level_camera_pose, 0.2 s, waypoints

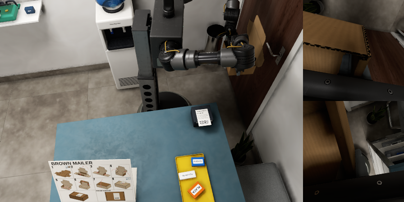R 463 1341 1040, 18 98 0, 3 0 -100, 9. L 454 1342 1270, 18 98 1, -3 0 100, 9. Base. Camera 1489, -6 84 53, 100 7 0
R616835510518598500503500400009 L614836567518598501497500600009 B500500500

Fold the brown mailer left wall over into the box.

R616835510518598500504500400000 L614836567517599501497500600000 B501500500
